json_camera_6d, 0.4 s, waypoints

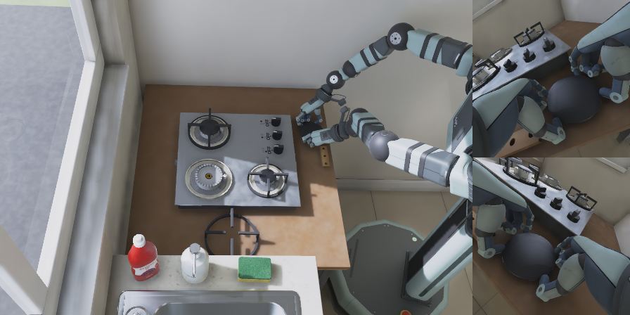R 284 -124 1862, 1 85 53, -98 12 -17, 30, tips 10 11 90, 12 71 91, 6 37 62, -9 34 55. L 296 -66 1823, -13 22 97, 98 -13 17, 29, tips 8 -12 90, 13 -69 91, 5 -37 62, -8 -34 56. Base. Camera 1429, 6 -58 -81
{"right": {"position": [0.284, -0.124, 1.862], "rotation": [0.213, 0.518, -0.829, -0.977, 0.122, -0.175], "gripper": 0.030, "thumb": [0.010, 0.011, 0.090], "index": [0.012, 0.071, 0.091], "middle": [0.006, 0.037, 0.062], "ring": [-0.009, 0.034, 0.055]}, "left": {"position": [0.296, -0.066, 1.823], "rotation": [-0.162, -0.966, 0.203, 0.978, -0.129, 0.166], "gripper": 0.029, "thumb": [0.008, -0.012, 0.090], "index": [0.013, -0.069, 0.091], "middle": [0.005, -0.037, 0.062], "ring": [-0.008, -0.034, 0.056]}, "base": [0.000, 0.000, 0.000]}

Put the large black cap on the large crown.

{"right": {"position": [0.285, -0.116, 1.858], "rotation": [0.222, 0.508, -0.832, -0.975, 0.132, -0.180], "gripper": 0.015, "thumb": [0.013, 0.015, 0.090], "index": [0.013, 0.064, 0.090], "middle": [0.006, 0.037, 0.059], "ring": [-0.009, 0.035, 0.052]}, "left": {"position": [0.295, -0.070, 1.829], "rotation": [-0.162, -0.966, 0.202, 0.977, -0.128, 0.170], "gripper": 0.028, "thumb": [0.017, -0.010, 0.090], "index": [0.014, -0.065, 0.091], "middle": [0.005, -0.037, 0.061], "ring": [-0.008, -0.034, 0.055]}, "base": [0.000, 0.000, 0.000]}
